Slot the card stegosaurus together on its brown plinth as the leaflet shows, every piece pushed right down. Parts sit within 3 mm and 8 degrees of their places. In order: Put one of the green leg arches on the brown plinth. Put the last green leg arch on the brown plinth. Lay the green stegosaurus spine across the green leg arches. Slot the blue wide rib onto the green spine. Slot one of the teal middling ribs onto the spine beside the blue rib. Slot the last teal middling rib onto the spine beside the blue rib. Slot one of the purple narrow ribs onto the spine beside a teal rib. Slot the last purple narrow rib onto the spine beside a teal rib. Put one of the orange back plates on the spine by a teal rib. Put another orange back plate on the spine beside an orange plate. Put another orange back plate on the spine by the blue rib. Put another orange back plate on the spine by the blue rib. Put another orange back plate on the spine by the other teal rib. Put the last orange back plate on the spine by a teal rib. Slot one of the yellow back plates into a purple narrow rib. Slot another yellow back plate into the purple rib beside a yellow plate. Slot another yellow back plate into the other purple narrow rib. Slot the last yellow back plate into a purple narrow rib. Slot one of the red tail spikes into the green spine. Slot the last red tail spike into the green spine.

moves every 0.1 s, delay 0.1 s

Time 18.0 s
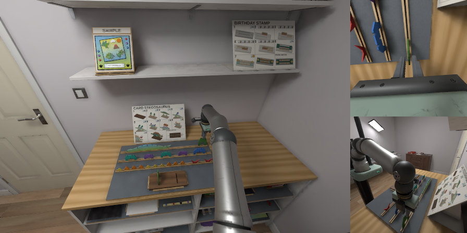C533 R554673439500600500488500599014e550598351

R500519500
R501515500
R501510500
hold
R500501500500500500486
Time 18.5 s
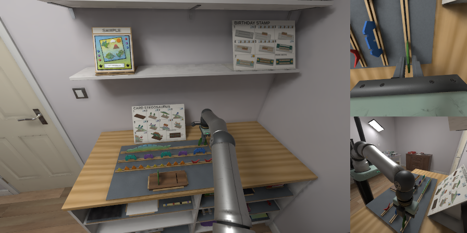C533 R555680439500600500488500599014e550601351

hold
hold
hold
R500498500
R500488500
R499477499500501500500
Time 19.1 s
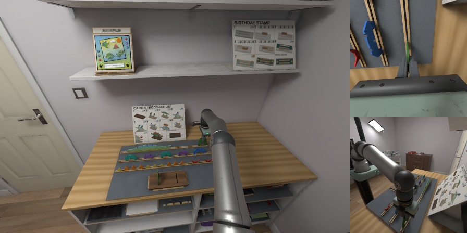C533 R555678439500600500488500599003e550600351

R496466495500507500500
R492461489500514500500
R484463478500520500500
R478471468500524500500
R474481462499526500500
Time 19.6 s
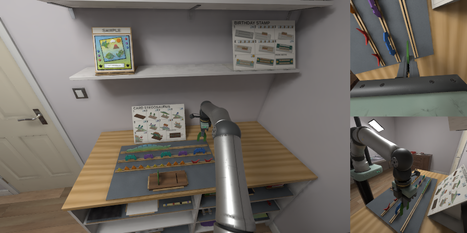C533 R548660430500600501517499599003e548577343

R471489460499527500500
R470496459499527500500
R470500457499527500500
R470504457499527500500
R470506458500527500500
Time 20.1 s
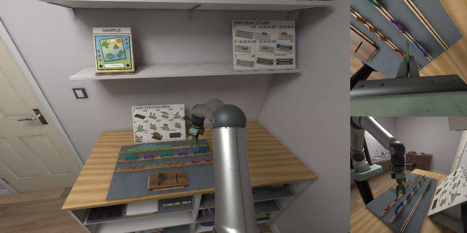C533 R531658407500600500565500576003e537555328

R470508458500527500500
R470510457499527500500
R470513457499526500500
R470515458500526500500
R472516461500524500500
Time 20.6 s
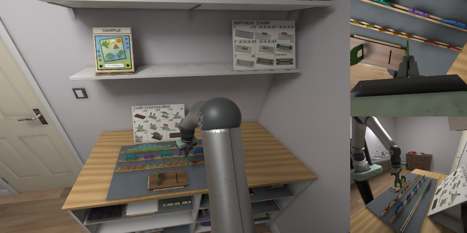C533 R515664383500600500594500534003e526546316

R475516465499521501500
R480516472499513501500
R485515479500506500500
R491513488500503500500
R497510495
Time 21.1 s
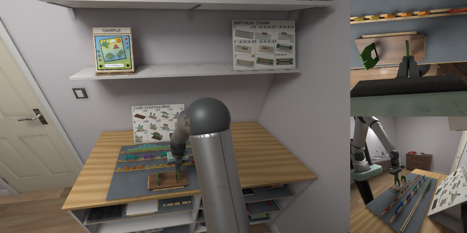C533 R505673369500600500599500512003e519545313

R500506499
hold
hold
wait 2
R499502500
R499504500
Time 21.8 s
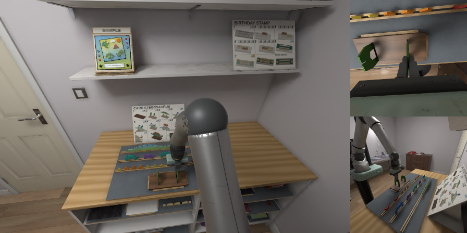C533 R505674369500600500599500512003e519546314

R499505500
R500506500
R500506500
R500499500
hold
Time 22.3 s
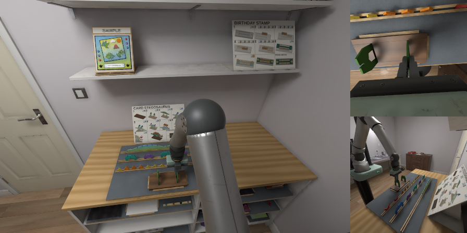C533 R505677369500600500599500512003e518546314

hold
hold
hold
hold
R500497499500501499500
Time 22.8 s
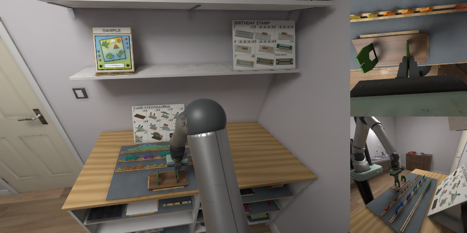C533 R505676369500600500599500512003e518546314

R500495499
R499496499
hold
hold
hold
hold
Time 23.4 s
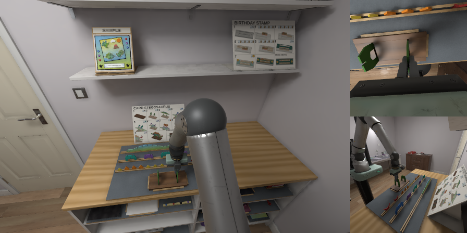C533 R504674368501600500599499511003e518545313

R500502501
R501504501
R500505500
R500505499
R500506500
R500506500
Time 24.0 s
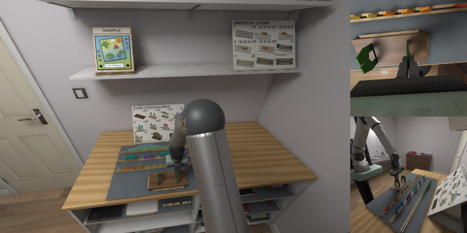C533 R504677369501600500599499511003e517547315

R500505500
R500504500
R500504500
R500503500
R500500500
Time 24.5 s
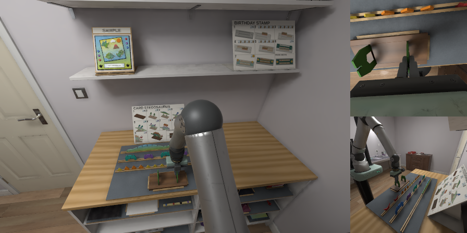C533 R504679369500600500599499511003e517548316

hold
hold
hold
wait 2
R500500500500500500511
hold
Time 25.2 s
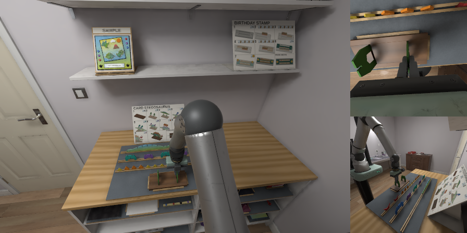C533 R504679369501600500599499511006e517548316

hold
hold
R500495500
R500482500
R499472504500498500500
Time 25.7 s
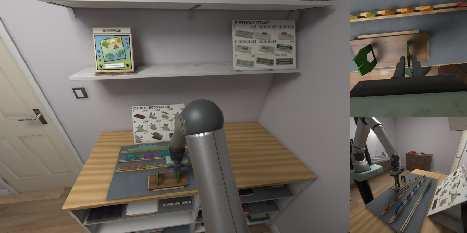C533 R505675369500600500599500511014e518546314

R495476516500489500500
R492486528500481500500
R490494534500476500500
R490497535500473500500
R490499535500472500500
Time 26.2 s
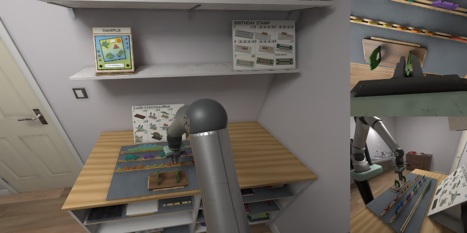C533 R500667383500600500589500546014e520549318

R489499535500472500500
R489500535500472500500
R489501536501472500500
R490502536501472501500
R490502535500472501500
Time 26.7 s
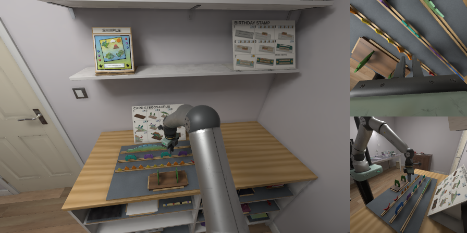C533 R494667403500600500551500586014e522561331

R489503536500472500500
R489504537501473500500
R489505537501473500500
R489506536500474500500
R490508532500480500500
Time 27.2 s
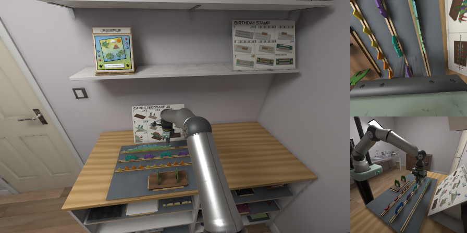C533 R488670423500600500501500600014e520581344

R492510526501487500500
R495510516501494500500
R498508506501498500500
R500504502
hold
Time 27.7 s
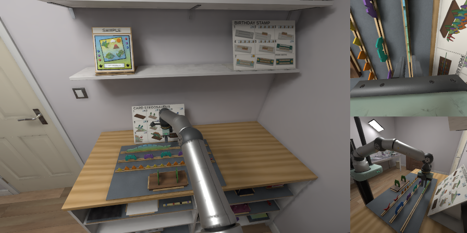C533 R486674431500600500488500599014e517594349

hold
hold
B500502500
B500511500
R499500500 B500526500
B500541500
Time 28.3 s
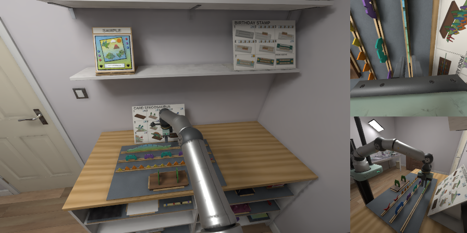C533 R486674431500600501488499599014e514594348

B500550500
B500553500
B500549500
B501540500
B501526500
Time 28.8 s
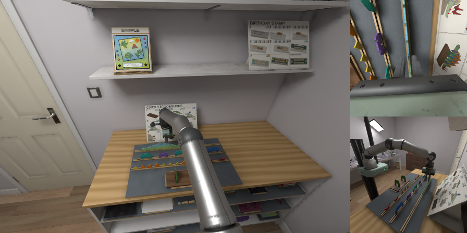C533 R486674431500600501488499599014e516594349

B499510500
hold
hold
hold
hold
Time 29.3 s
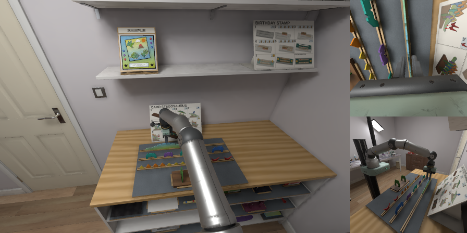C533 R486674431500600501488499599014e517594348

hold
hold
R500507500
R500515500
R499520500
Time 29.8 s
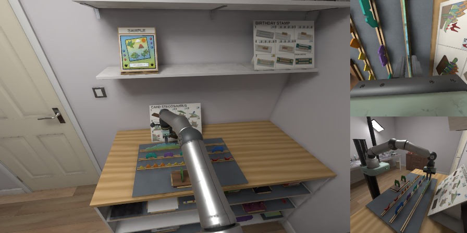C533 R486678431500600500488500599014e517595349

R499521500
R500517500
R500511500
hold
R500501500500500500486
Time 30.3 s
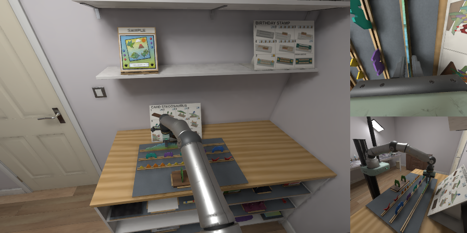C533 R486685431500600501488499599014e517599350

hold
hold
hold
R500498500
R500488500
R501477499
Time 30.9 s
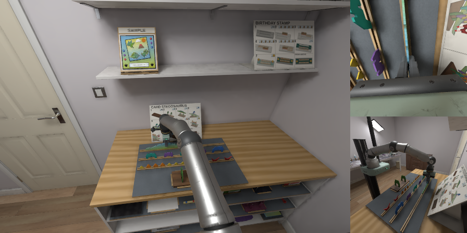C533 R486684431500600500488500599003e517598350

R507469490
R514466479
R521467468
R526473460
R529478456
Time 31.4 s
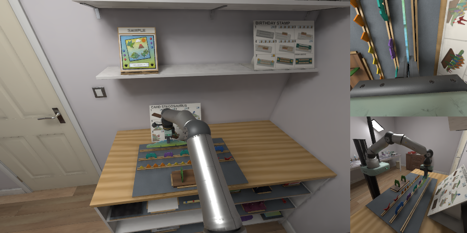C533 R493668420500600501488499599003e526572340

R530481455
R531484454
R531486454
R531488453
R531491454
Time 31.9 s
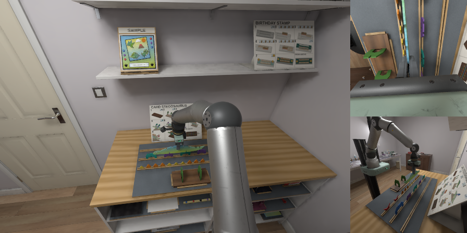C533 R510658395500600501488499599003e537549320

R529494456
R527498461
R521504469
R515508477
R508510488
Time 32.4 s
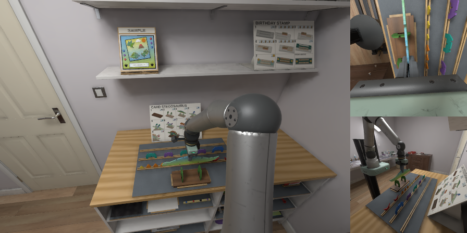C533 R524657374500600501488499599003e542539307

R504510496
hold
R500502500
hold
hold
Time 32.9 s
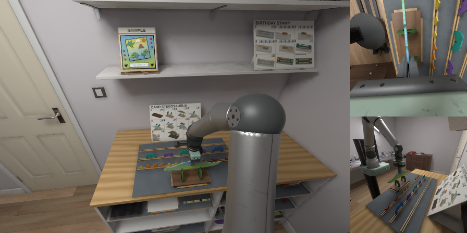C533 R525661372500600500488500599003e542540308

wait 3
R500501500
R500503500500501500500
R500504500
R500504500
R500504500
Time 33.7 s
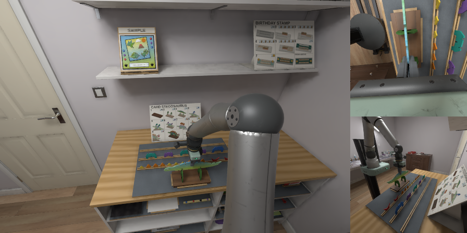C533 R525662372500600500489500599003e542541308

R500505500
R500505500
R500505500
R500505500
R500505500
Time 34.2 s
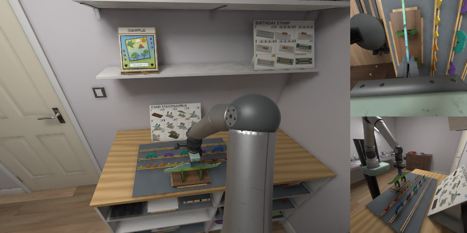C533 R525665372500600500489500599003e542542310

R499504500
R499504500
R500505500
R500505500
R500505500
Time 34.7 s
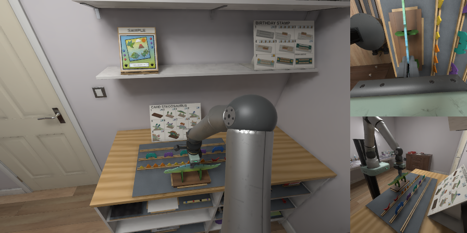C533 R525668372500600500489500599003e542543312

R500504500
R500503500
R500502500
hold
hold
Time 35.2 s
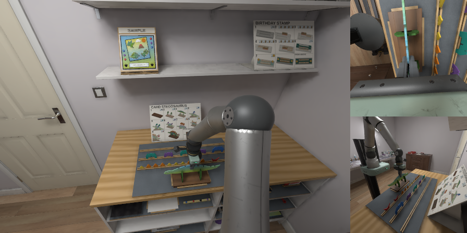C533 R525669372500600500489500599003e542543313

R500500500
hold
hold
hold
R500500500500500500512
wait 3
R500495500
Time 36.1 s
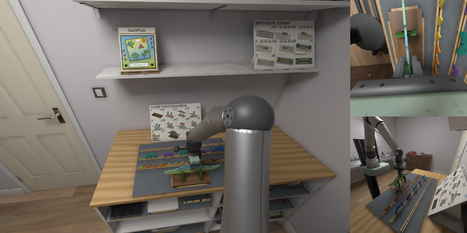C533 R525669372500600500489500599015e542543313

R500483500
R507476506
R522482521
R535491534
R541499540
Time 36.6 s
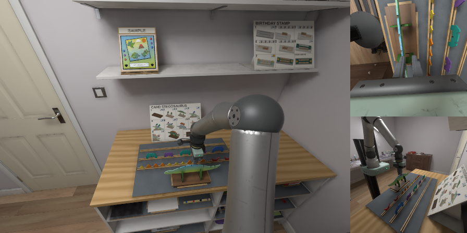C533 R534660380500600500489500599015e546543312

R543504542
R544507543
R544509543
R543510542
R542513541
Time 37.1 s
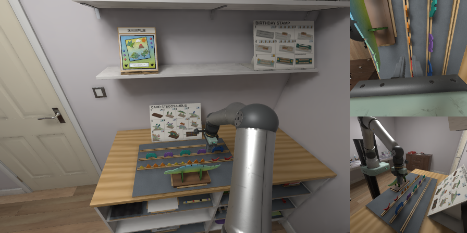C533 R558664404500600500489500599015e558558327

R539515539
R534516535
R527517527
R519517518
R510514510
